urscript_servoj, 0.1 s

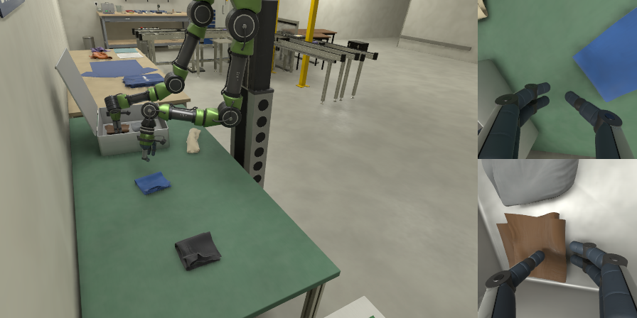R joints 9 18 62 -55 -82 -83, 545 -419 38, -3 -24 -97, 10 96 -24, 38, tips 0 -28 145, 12 27 146, -12 27 147. L joints -19 0 100 -19 -87 -105, 471 76 97, -7 -33 -94, 57 76 -31, 23, tips 0 20 146, 12 -19 147, -12 -19 147. Torso joints 739. Base. Camera 689 1330 817, -42 -75 -51, -88 47 4
servoj([0.1579, 0.3144, 1.0786, -0.9579, -1.4246, -1.4542]) # right
rq_move(178) # right
set_thumb([0.000, -0.028, 0.145]) # right
set_index([0.012, 0.027, 0.146]) # right
set_middle([-0.012, 0.027, 0.147]) # right
servoj([-0.3308, 0.0073, 1.7432, -0.3339, -1.5166, -1.8282]) # left
rq_move(209) # left
set_thumb([0.000, 0.020, 0.146]) # left
set_index([0.012, -0.019, 0.147]) # left
set_middle([-0.012, -0.019, 0.147]) # left
set_torso([0.739])
set_base([0.000, 0.000, 0.0000])

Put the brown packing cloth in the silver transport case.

servoj([0.1536, 0.3031, 1.1282, -0.9616, -1.4507, -1.4819]) # right
rq_move(177) # right
rq_move(210) # left
set_middle([-0.012, -0.020, 0.146]) # left
set_base([0.000, 0.000, 0.0002])
